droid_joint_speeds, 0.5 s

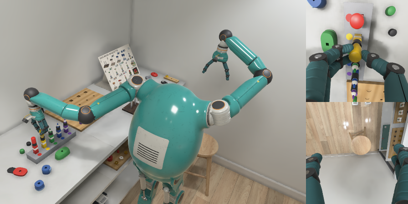R joints 116 51 -51 99 119 -116 -6, 361 -89 1233, 0 0 -100, 0 100 0, 126, tips 0 -75 146, 12 74 147, -12 74 147. L joints -64 20 89 71 -108 105 -11, -393 593 933, 1 -6 -100, -2 100 -6, 12, tips 0 15 145, 12 -14 146, -12 -15 146. Torso joints 474. Base. Camera -1047 -434 1896, 74 39 -55, 52 -85 9

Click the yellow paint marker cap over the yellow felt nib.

[0.00, 0.00, 0.00, 0.00, 0.00, 0.00, 0.00, 0.00, 0.000, 0.000, 0.000, 0.000, 0.000, 0.000, 0.000, 0.000, 0.000, 0.04, -0.01, -0.05, -0.02, -0.03, -0.07, -0.01, 1.00, 0.000, 0.000, 0.000, 0.000, 0.000, 0.000, 0.000, 0.000, 0.000, 0.000, 0.000, 0.000, 0.000]
